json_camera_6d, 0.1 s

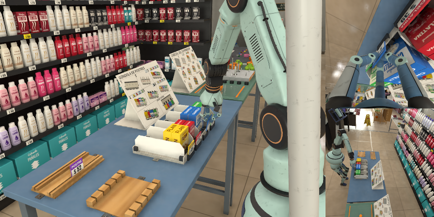R 204 46 1204, 0 82 57, -91 -24 34, 1, tips 0 -11 147, 6 4 146, -6 4 146. Base. Camera 565, -3 -94 -35
{"arm": {"position": [0.204, 0.046, 1.204], "rotation": [-0.420, 0.514, -0.747, -0.907, -0.240, 0.345], "gripper": 0.001, "thumb": [0.000, -0.011, 0.147], "index": [0.006, 0.004, 0.146], "middle": [-0.006, 0.004, 0.146]}, "base": [0.000, 0.000, 0.000]}

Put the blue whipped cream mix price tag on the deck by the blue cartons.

{"arm": {"position": [0.201, 0.050, 1.207], "rotation": [-0.417, 0.522, -0.744, -0.909, -0.247, 0.336], "gripper": 0.000, "thumb": [0.000, 0.000, 0.142], "index": [-0.004, -0.002, 0.139], "middle": [0.004, -0.003, 0.139]}, "base": [0.000, 0.000, 0.000]}
